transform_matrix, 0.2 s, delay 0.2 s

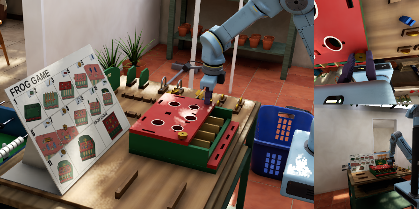R 468 40 111, 0 0 -100, 6 -100 1, 27. Camera 147 1438 730, 31 -85 -42, -93 -36 5
matrix: 0.998 0.056 0.003 0.468 0.056 -0.998 -0.005 0.040 0.002 0.005 -1.000 0.111; gripper: 0.027

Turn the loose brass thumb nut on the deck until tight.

matrix: 0.997 0.081 0.005 0.469 0.081 -0.997 -0.006 0.040 0.004 0.006 -1.000 0.111; gripper: 0.036
